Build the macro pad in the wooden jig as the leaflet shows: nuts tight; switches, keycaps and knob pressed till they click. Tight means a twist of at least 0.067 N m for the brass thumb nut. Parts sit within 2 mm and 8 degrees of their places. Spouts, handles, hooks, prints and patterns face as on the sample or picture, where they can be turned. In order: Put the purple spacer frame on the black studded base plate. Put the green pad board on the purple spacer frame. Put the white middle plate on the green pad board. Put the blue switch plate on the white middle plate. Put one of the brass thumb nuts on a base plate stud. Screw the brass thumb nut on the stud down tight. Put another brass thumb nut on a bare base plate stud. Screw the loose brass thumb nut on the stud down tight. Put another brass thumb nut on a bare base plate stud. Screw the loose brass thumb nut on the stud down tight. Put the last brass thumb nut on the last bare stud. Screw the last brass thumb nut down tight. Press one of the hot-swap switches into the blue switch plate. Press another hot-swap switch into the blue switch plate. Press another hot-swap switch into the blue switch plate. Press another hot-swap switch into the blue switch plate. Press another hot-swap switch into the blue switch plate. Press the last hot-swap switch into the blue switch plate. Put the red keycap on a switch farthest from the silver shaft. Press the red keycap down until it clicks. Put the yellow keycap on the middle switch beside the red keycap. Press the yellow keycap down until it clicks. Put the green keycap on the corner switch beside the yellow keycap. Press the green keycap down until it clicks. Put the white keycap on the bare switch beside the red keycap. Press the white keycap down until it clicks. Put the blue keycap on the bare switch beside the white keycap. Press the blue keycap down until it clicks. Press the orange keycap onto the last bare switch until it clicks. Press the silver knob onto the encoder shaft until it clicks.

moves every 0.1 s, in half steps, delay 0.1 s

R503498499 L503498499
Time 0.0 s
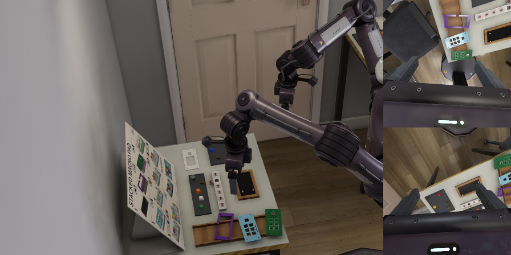C540 R561812630500600500476500403110e627736668 L512805545500600500524500597110e576736502

R503494499 L503494499
R502484501e494484498 L503484499e496486505
R502470501e494468498 L504470499e495470503
R503458499e494460498 L504456499e496460505
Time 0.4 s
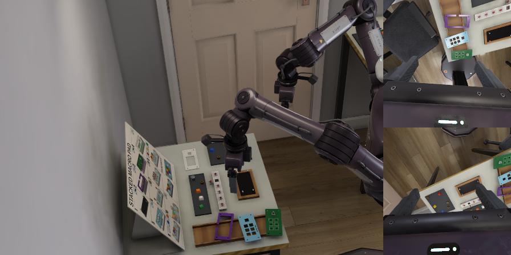C540 R561809630500600500476500403110e628734668 L512802545500600500524500597110e576734503

R504448499e497456495 L503448499e498458512
R503448499e497456495 L502448501e498458512
R503456499e495458496 L502456501e496462507
R503460499e494460498 L503460499e496462505
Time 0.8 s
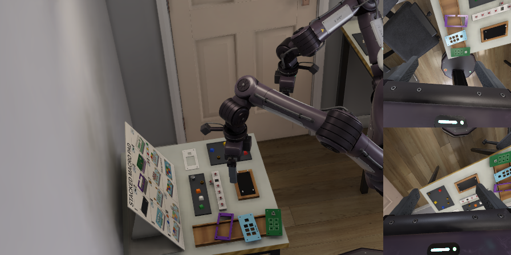C540 R561798630500600500476500403110e628725667 L512791545500600500524500597110e576725503

R502460501e494460498 L503462499e496462505
R503460499e494460498 L503460499e496462505
R503458499e494460498 L503458499e496462507
R503460499e494460498 L503460499e494462505
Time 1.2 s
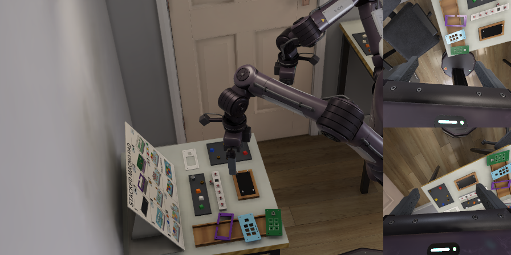C540 R561789630500600500476500403110e628715667 L512783545500600500524500597110e576716503

R503464499e494462500 L504464501e493464502
R503474499e493466502 L504474501e492468499
R502488501e493482502 L503486499e494482500
hold
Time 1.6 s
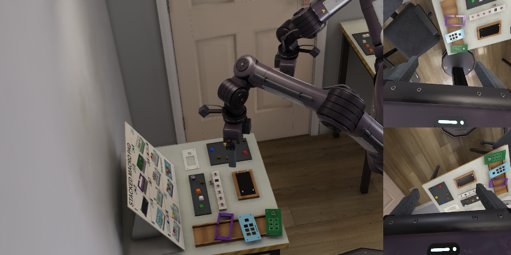C540 R561782630500600500476500403110e628707668 L512776545500600500524500597110e576707502

hold
R503496499
hold
hold
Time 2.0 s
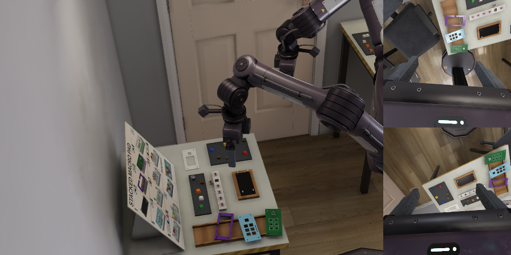C540 R561783630500600500476500403110e627706668 L512776545500600500524500597110e575706502

B502499505
B506497517
B511495531
L498502499 B516493543
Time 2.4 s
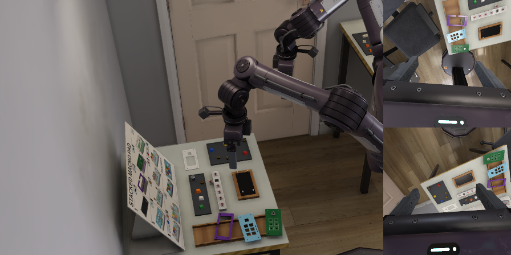C540 R558782628500600500480500402110e624706668 L512775541500600500520500598110e576706501

B520491553
B523490562
B526489568
B527489571
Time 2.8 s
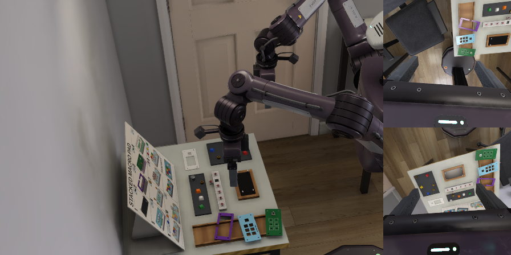C540 R540783617500600500497500400110e601706668 L509776523500600500503500600110e579707496

B527489572
B526489570
B524490565
B521491559
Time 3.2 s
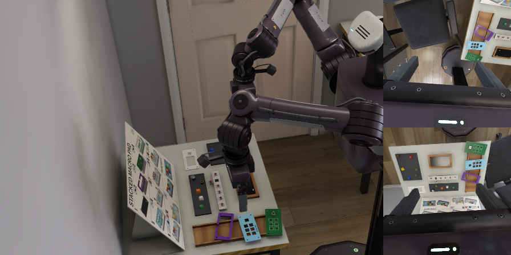C540 R523783600500600500516500401110e569706661 L511776503500600500484500599110e586706488

B518492550
B514493538
B510496525
B504498512
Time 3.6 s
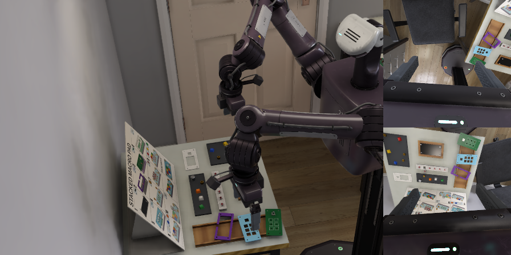C540 R511782583500600500533500405110e548706653 L516776485500600500468500595110e592706484

hold
hold
hold
hold
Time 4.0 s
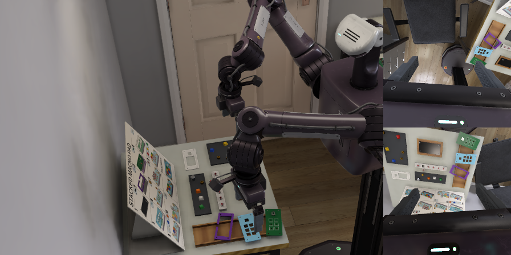C540 R511782583500600500534500406110e545706651 L517775485500600500467500594110e593706484

hold
R492500485500482500460 L516500509e513494500
R487498469500462500460 L538498520e533486496
R482498452500442500460 L563496533e550488482
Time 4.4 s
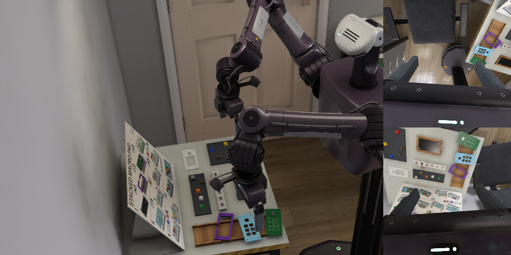C540 R509783580501600500543500410110e545706649 L518776486500600500466500594110e594706484

R473498439499426502460 L581498543e557496472
R467500431499418502473 L586500546e558502470
R466504430500418500500e480504418 L580500544e553506473
R468530437500424500500e468518429 L562498535
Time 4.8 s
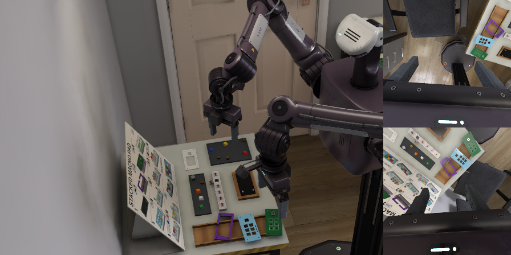C540 R503782566500600500585500447070e543703635 L535776495500600500466500594110e608704478

R470560449500434500500e457534444 L542498526
R481588473498460499500e450544472 L522498517
R495608494
R503614505
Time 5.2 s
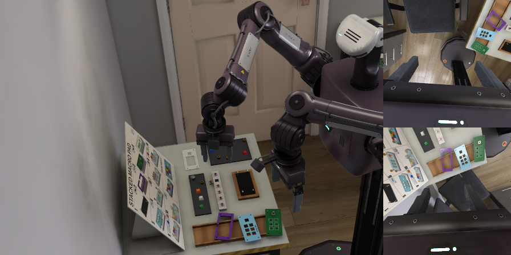C540 R497798557501600501599499484066e535709623 L543776499500600500466500594110e615705475

R503612503499500502500
R503614503499500502500e452564491
R504614501e453570489
R502614501e455578490 L502500501
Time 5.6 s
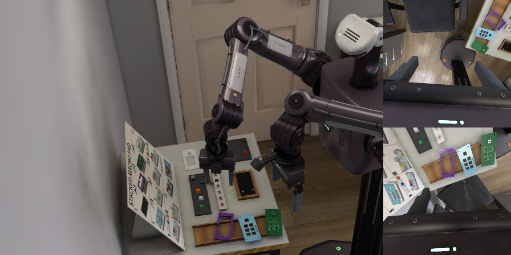C540 R497824557501600500599500484066e524722622 L543775500500600500466500594110e615705475

R501614503e461580485
R503614505e464590487
R503614503e471588485
R501610503e479586487
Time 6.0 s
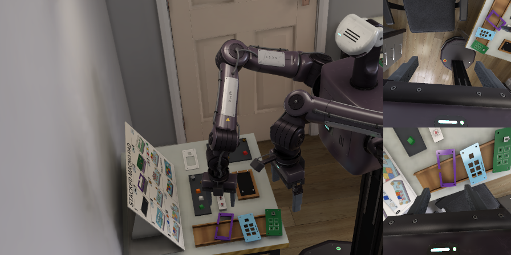C540 R497850557501600501599499484066e515740620 L543776499500600500466500594110e615705475

R502602501e485582487
R504582501
R501560503
R501540503
